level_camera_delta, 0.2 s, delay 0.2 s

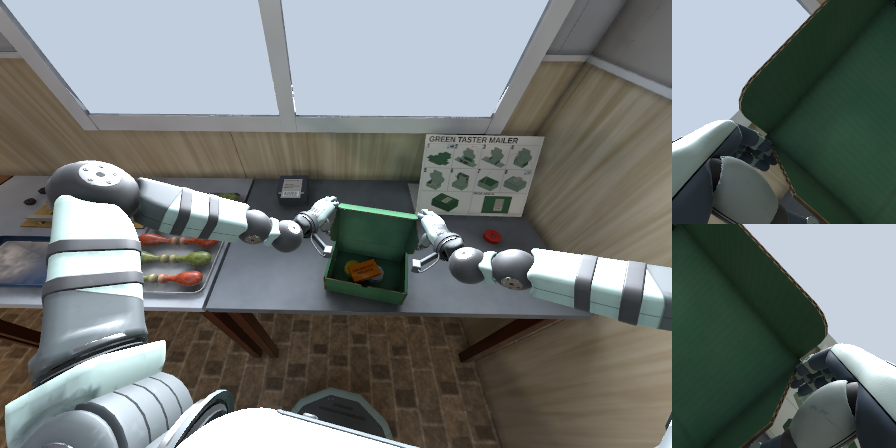R 223 502 403, -10 88 47, -3 -48 88, 70, tips 13 -2 104, 10 81 105, 1 81 105, -11 81 103. L -7 504 451, 30 87 40, -37 49 -79, 69, tips 13 2 104, 10 -80 104, 1 -80 105, -10 -81 102. Base. Camera 695, 0 76 65, 100 0 0

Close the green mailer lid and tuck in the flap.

R500503498500510500510t500492500i516505501m502504501r500505499 L499503498500490500511t499507499i515494500m501495501r500495500
